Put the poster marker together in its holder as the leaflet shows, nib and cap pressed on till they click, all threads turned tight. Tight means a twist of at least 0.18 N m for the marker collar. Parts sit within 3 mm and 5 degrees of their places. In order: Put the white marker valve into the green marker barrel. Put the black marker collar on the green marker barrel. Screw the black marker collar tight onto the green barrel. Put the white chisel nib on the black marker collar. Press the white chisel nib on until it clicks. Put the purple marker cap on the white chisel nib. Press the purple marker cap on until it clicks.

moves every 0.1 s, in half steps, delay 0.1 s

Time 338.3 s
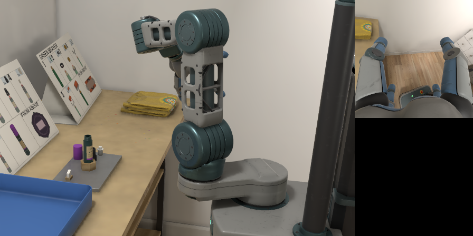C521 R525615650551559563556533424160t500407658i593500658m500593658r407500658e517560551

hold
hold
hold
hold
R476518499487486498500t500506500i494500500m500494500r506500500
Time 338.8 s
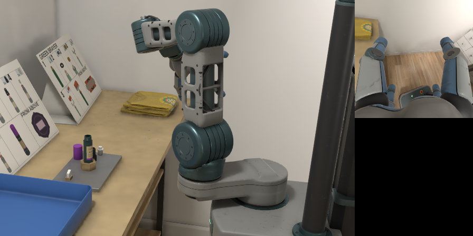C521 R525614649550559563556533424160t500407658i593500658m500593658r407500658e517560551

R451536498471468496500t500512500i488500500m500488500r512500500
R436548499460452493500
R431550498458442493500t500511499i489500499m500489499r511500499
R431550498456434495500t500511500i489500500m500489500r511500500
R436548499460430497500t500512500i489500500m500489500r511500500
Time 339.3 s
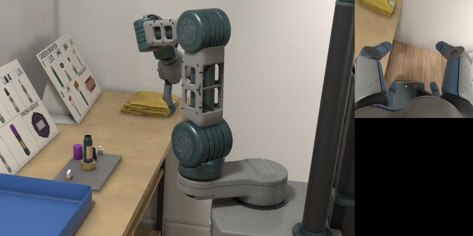C521 R509626648528576558586507449136t500423657i578500658m500578658r422500658e518559551

R440544500464428498500t500512500i488500500m500488500r512500500
R443544500468426499500t500512500i489500500m500489500r511500500
R444542501473424502500t500512500i489500500m500489500r511500500
R447542500478422506500t500512500i489500500m500489500r511500500
R447540500482420507500t500512500i489500500m500489500r511500500
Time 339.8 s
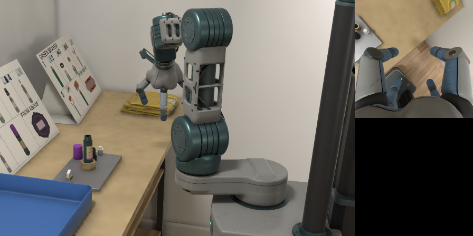C521 R495637648499589545600499505105t500440658i564500658m500564658r436500658e520559554

R447542500486420509500t500512500i488500500m500488500r512500500
R446542502490420513500t500512500i488500500m500488500r512500500
R448544503495420516500t500512500i488500500m500488500r512500500
R446544502500422520500t500512500i488500500m500488500r512500500
R443546502503422522500t500512500i487500500m500487500r513500500
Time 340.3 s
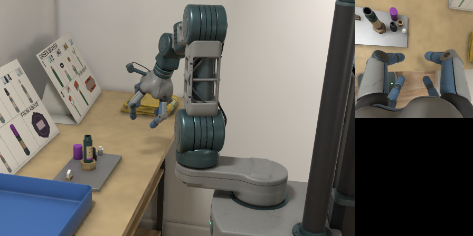C521 R478650648463590522567509574067t500460658i545500658m500545658r454500658e519560572

R440548503508424526500t500512500i487500500m500487500r513500500
R438550503511426528500t500511500i487500500m500487500r513500500
R433554502516428532500t500506500i488500500m500488500r512500500
R432556504518432533500t500504500i494500500m500494500r506500500
R438554503517444530500i498500499m500498499r502500499
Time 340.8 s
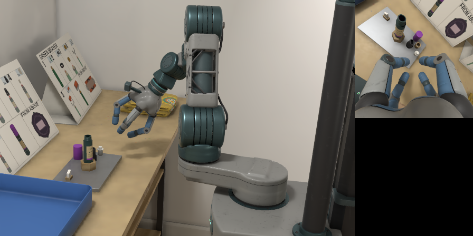C521 R461662647436577497505508600036t500473658i528500658m500528658r472500658e520567602

R449546504515460524500t500505498i494500497m500494497r506500497e490556580
R470528503509478514500t500501500i498500500m500498500r502500500e493536542
R488510499t500499500
Rt500498501
R500500500
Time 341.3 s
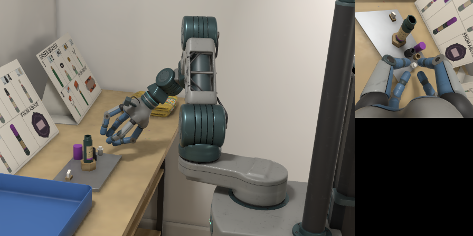C521 R454668648429570489485500599032t500475657i526500658m500526658r474500658e518574613

hold
hold
Rt500499500i508500500r507500501
Ri508500499r515500494
Ri508500499r516500493
Ri508500500r515500493
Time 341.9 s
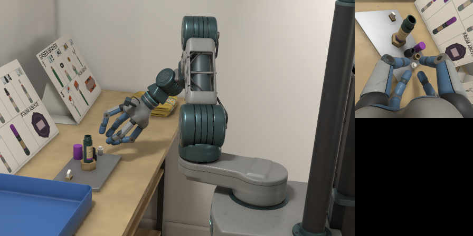C521 R454669648429570489485500599033t500474658i533500657m500526658r485500654e518574613

Rr515500492
Rr514500491
Rr514500490
Rr513500490
Rr512500489
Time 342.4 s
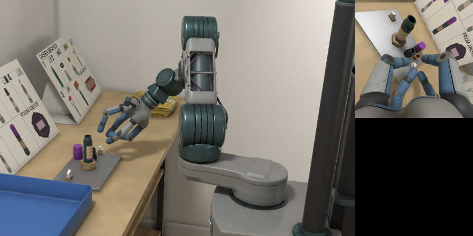C521 R454669648429570489485500599034t500474658i538500658m500526658r505500642e518574613

Rr512500489
Rr511500488
Rr510500488
Rr508500489
R489512504r506500490
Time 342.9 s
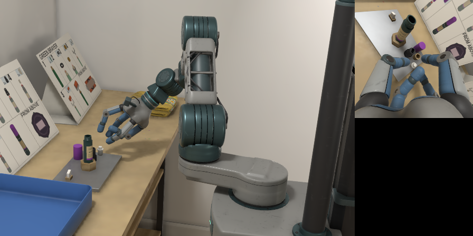C521 R454669648429570489485500599034t500474658i538500658m500526658r520500626e518574613

R469532512r504500492
R459544514r502500493
R467544510r501500494
R484532505r501500494
R493516502r500500494
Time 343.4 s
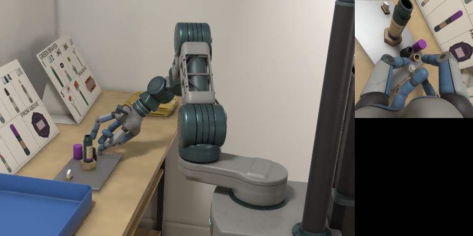C521 R447678650430570489485501599034t500474658i538500658m500526658r524500615e514581619

Rr500500494
Rr500500494
Rr500500494
Rt500511500m500493501r500500494
Rt500513500r500500494
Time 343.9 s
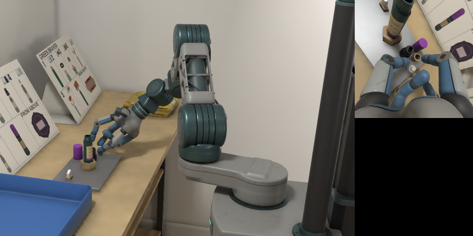C521 R446678650429570489485500599031t500475658i538500658m500525658r524500607e513581619

Rm500493501r500500494
Rm500492499r499500494
Rr499500495
Rm500495499
Rm500494498
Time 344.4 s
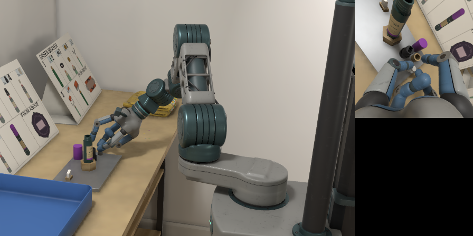C521 R446678650429570489485500599011t500486658i538500658m500516658r524500599e513581619

Rt500501499m500492498
Rm500491497
Rt500502498m500491496
Rt500503498
Rt500505498m500495496
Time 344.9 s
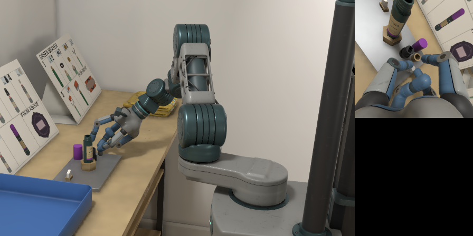C521 R446678650429570489485500599008t500485658i538500658m500512657r523500598e513581619

Rt500506498m500498497
hold
R501488498500500503500
R500464497499500504500
R499440484498500513500
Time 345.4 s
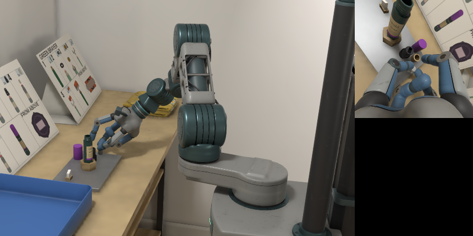C521 R446675650428569489485500599008t500487657i538500658m500515657r523500598e514580618

R498426463497500528500
R495420444494500541500
R492416431492500544500
R488422429494500535500
R488434429496500519500
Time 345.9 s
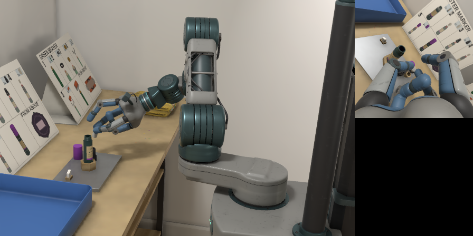C521 R444654636411545488486500599008t500488657i539500658m500515657r523500598e520574612

R490458437
R490486453499498502500
R495502474
R497504488
hold
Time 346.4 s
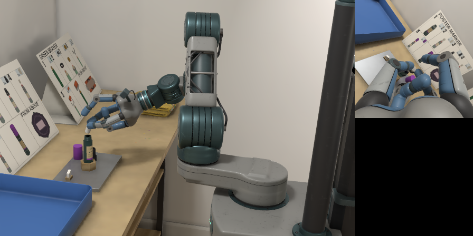C521 R442649625410542487486500599008t500488657i539500658m500515657r523500598e520570604

hold
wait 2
R500504500
R500510500
R501512498
R501510498
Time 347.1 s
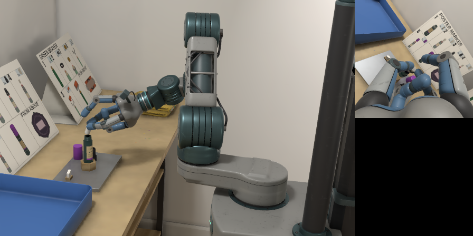C521 R442651625410542486485500599008t500488657i539500658m500515657r523500598e520571605

R503506500
R503504500500500497500
R504502501501500496500
R500500500503500490500
R496500499503500482500
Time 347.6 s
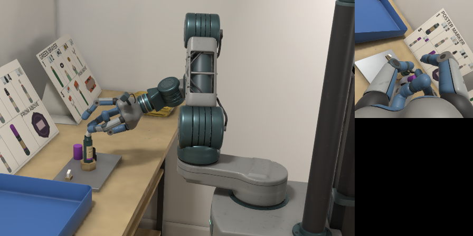C521 R443652625411543487485501599008t500488657i539500658m500515657r523500598e520571605

R491500498502500477500
R490500497503500472500
R490502497504500471500
R490504497505500474500
R491506498504500478500
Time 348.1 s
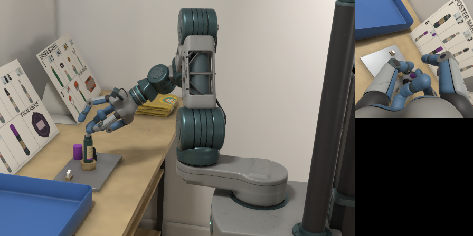C521 R441653625423563488485501599008t500488657i539500658m500515657r523500598e515565592

R494508501502500484500
R497510500503500490500
R497512500
R500510500
R500506500500502500500
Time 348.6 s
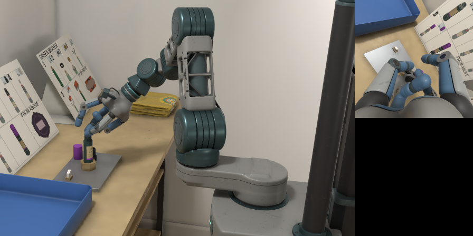C521 R440656625430571489485500599008t500488657i539500658m500515657r523500598e513565590

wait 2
Rt500499500m500499500
Rt500499500m500499500
R500500500t500499500i502500500m500502500r499500501
Rt500497500i504500500m500504500r497500502
Rt500491500i507500500m500510500r494500511
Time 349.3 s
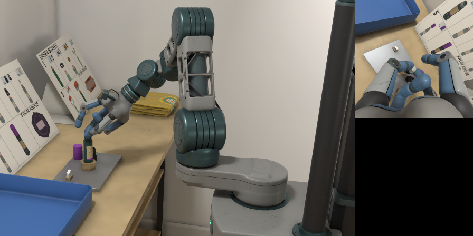C521 R440656625430571490486500599010t500486657i539500658m500516657r523500599e513565589

Rt500485500i502500500m500513500r484500531
Rt500488500i497500500m500509500r476500543
Rt500494500i493500500r471500539
Ri491500500r470500529
R500498500i490500500r475500518
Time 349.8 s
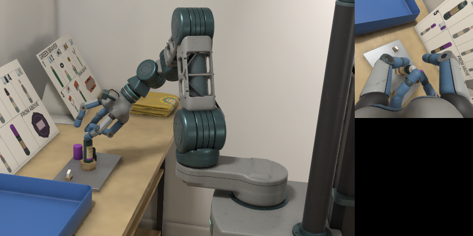C521 R440656625430571490486500599036t500472657i539500658m500527657r498500642e513565589

R500492503501498496500i489500500r477500514
R500474510507492488500r481500510
R497464520515486474500r480500509
R495476536525476456500r483500507
R492496547529466444500r494500502
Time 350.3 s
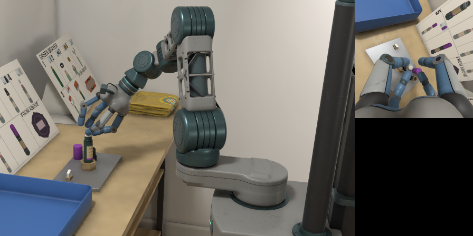C521 R441651628440580491478495598036t500473657i527500658m500527657r472500658e511564586

R490514550528462436500r502500500
R489524544525460436500r505500498
R490536530520460440500
R491542518514468448500
R494528508508482469500
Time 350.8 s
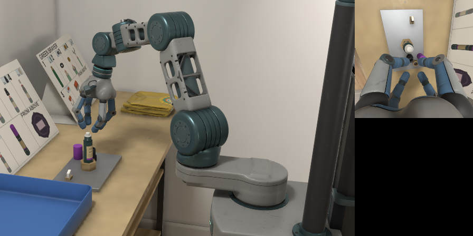C521 R440657639491600498444497582036t500473657i527500658m500527657r472500658e493572592

Rr501500500
hold
hold
hold
hold
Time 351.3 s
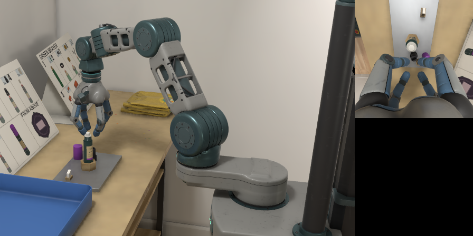C521 R440659640500600500439500580036t500473657i527500658m500527657r473500658e490574592

R501526498
R500552500
R500568500
R500568500
R501556498
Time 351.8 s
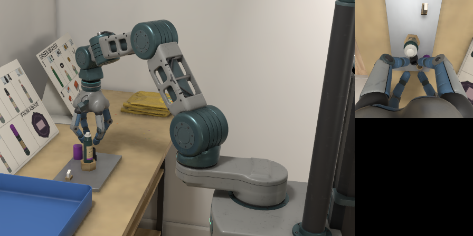C521 R440670639500600500439500580036t500473657i527500658m500527657r473500658e487577594

R500538500
R500520500
hold
hold
hold
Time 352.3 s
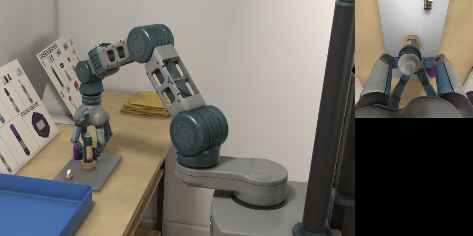C521 R440677639500600500439500580036t500473657i527500658m500527657r473500658e486579595

hold
Rt500504501i495500500m500496501r505500500
hold
Rt500504500i494500500m500495500r505500500
Rt500506500i494500500m500494500r506500500
Rt500506500i494500500m500494500r505500500
Rt500505500i494500500m500494500r506500500
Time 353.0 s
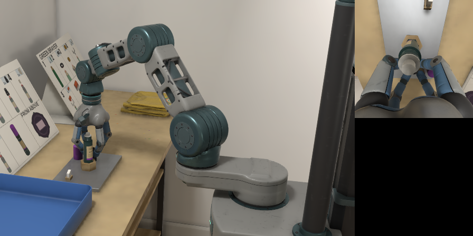C521 R440677639500600500439500580024t500479658i520500658m500522658r479500658e486579595

Rt500506500i499500500m500494500r501500500
Rt500502499i497500499m500498499r503500499
Rt500507496i489500494m500491495r510500495
Rt500511494i482500491m500484491r517500491
R500500500t500513493i479500489m500481489r520500489
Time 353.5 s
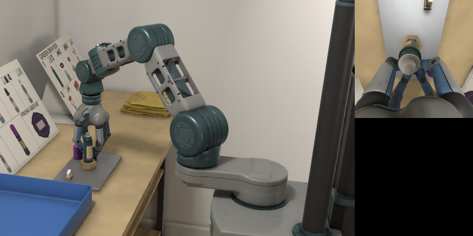C521 R440677639500600500439500580017t500482658i518500658m500518658r481500658e486579595

hold
hold
R500474500
R501446498500498500500
R501420496500490503500
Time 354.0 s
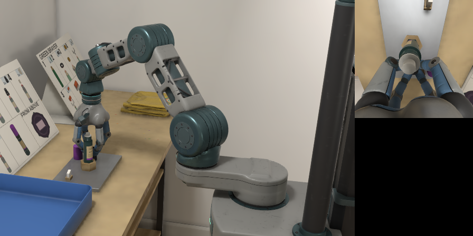C521 R440674639500600500439500580016t500482657i518500658m500518657r482500657e488577594

R500412493500476503500
R502420491502454507500
R503434490506434509500e530474473
R504446488507426510500e532476471
R503452482509424512500
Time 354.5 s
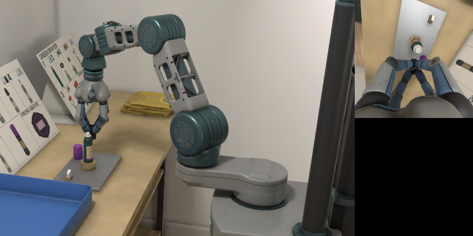C521 R440655638495600502418494557016t500482657i518500658m500518657r482500657e494570589

R504458481510422510500
R506460475513422510500
R506468465514424511500
R507480458516426509500
R507500458514436508500
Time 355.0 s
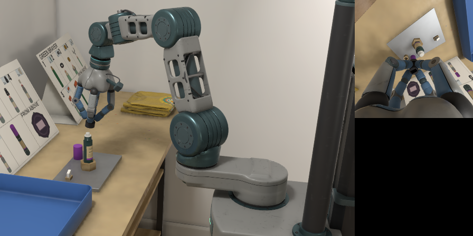C521 R441644630481598505403482484016t500482657i518500658m500518657r482500657e505563578

R505516464511450506500
R504514481508472503500
R502506494
R500500500500498500500
hold
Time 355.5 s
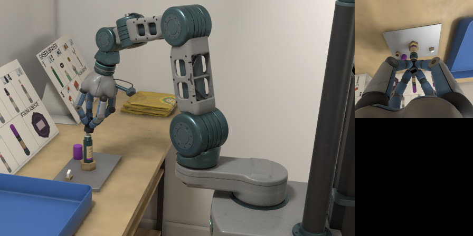C521 R442646624476597506413481454016t500482657i518500658m500518657r482500657e508562574

hold
R500500500498504499500
R500500500497512500500
R500502500496512502500
R501508498
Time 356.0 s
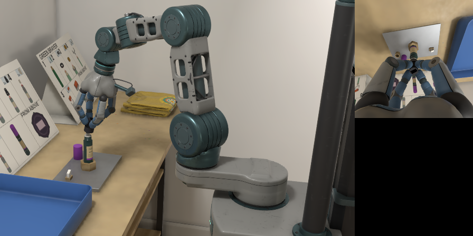C521 R442646624476597505411480458016t500482657i518500658m500518657r482500657e508562574

R502512501
R500512500
R501512498
R500510500
R497506500
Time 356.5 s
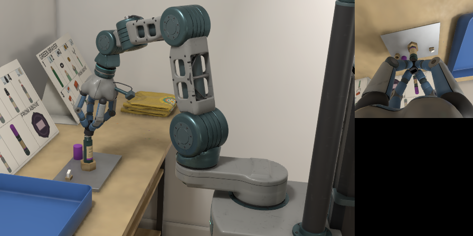C521 R442649624476597505411480460016t500482657i518500658m500518657r482500657e508562575

R496504502500502497500
R494502501
R493502500499500492500
R492502501496500485500
R490502503494500478500
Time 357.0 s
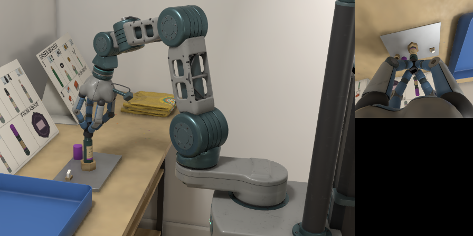C521 R441650624480598504410483460016t500482657i518500658m500518657r482500657e504563577

R489504504495500476500
R490504503496500479500
R494502501496500482500
R497504500497500488500
R498506499
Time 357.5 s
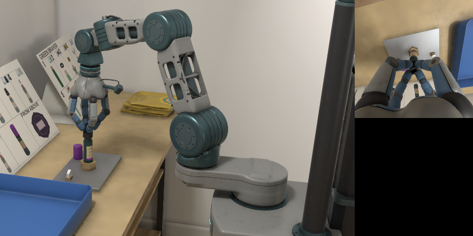C521 R439650625498600500408498461016t500482657i518500658m500518657r482500657e495567583

R498506499
hold
R500502500
hold
hold
R500502500500516500500t500510495m500483491r518500490
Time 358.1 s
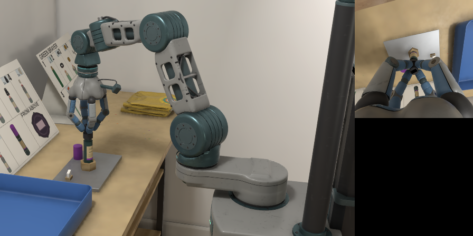C521 R439651625499600499408499461016t500483657i518500658m500518657r482500657e495568583

R500502500500536500500
R500502500500566500500i482500490r517500491
R500502500500590500500
R500502500500604500500
R500502500500606500500
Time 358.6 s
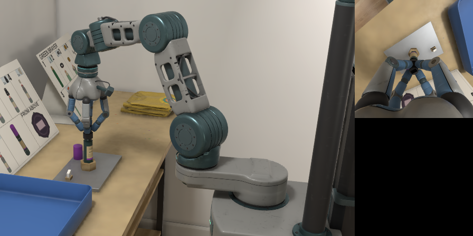C521 R439651625499600500401499512016t500482657i518500658m500518657r482500657e494568581

R500502500500604500500
R500502500500604500500
R500502500500604500500
R500502500500604500500
R500502500500604500500
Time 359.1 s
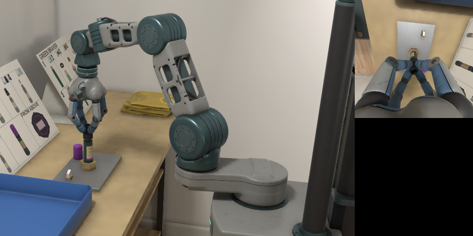C521 R439651625500600501451499587016t500482657i518500658m500518657r482500657e493569580

R500502500500604500500
R500502500500604500500
R500502500500604500500
R500502500500604500500
R500502500500604500500e494510491
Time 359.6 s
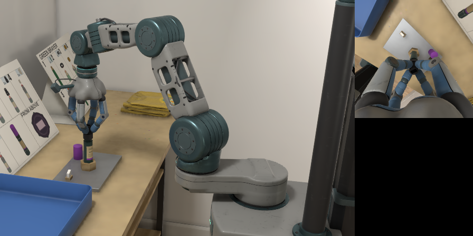C521 R439651625500600501541499591016t500482657i518500658m500518657r482500657e492570578

R500502500500604500500
R500502500500604500500
R499502502500604500500
R500502500500604500500
R500502500500604500500
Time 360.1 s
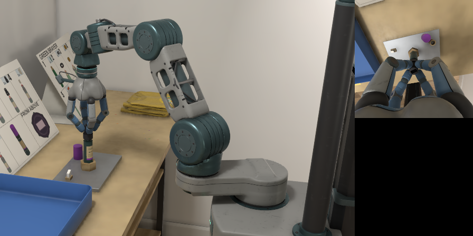C521 R439652625500600500598500520016t500482657i518500658m500518657r482500657e491572577

R500502500500598500500i481500489
R500502500500564500500
hold
R500502500
Ri480500489r518500490
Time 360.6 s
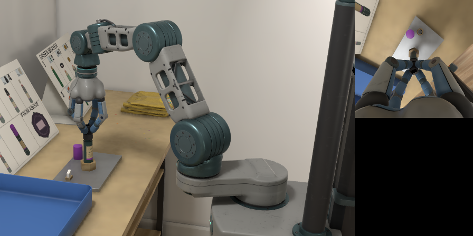C521 R439652625500600500594500465016t500482657i518500657m500518657r482500657e491573577

hold
Rt500505498i490500495m500491496r510500496
Rt500500501i501500500m500501500r500500501
R500502500500496500500t500498500i502500500m500502500r498500500
R500502500500494500500t500496500i504500500m500504500r496500500
R500504500500484500500t500496499r496500499
R500502500500470500500i503500500m500503500
R500500500500442500500
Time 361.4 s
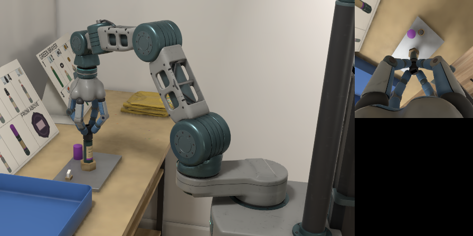C521 R439652625500600500597500476025t500478657i522500658m500522657r477500657e491573577

R500498500500410500500t500499500m500502500
R500498500500390500500i501500500
R500498500500384500500
R500500500500382500500
R499500502500382500500
